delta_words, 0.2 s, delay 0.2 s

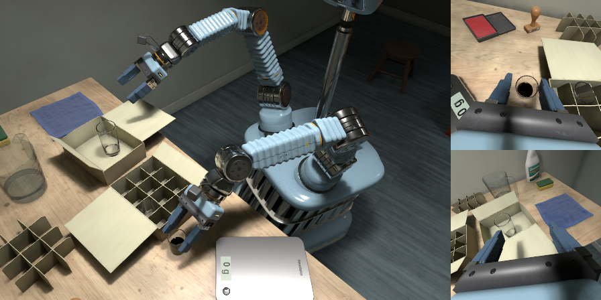R -280 655 905, -76 50 -40, -47 0 88, 93. L -94 754 455, -58 64 -50, -65 0 76, 56. Camera 813, 2 71 71, 100 -3 0

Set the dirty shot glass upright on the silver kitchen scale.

R right 0 L right 0 tipaway 0 close 2
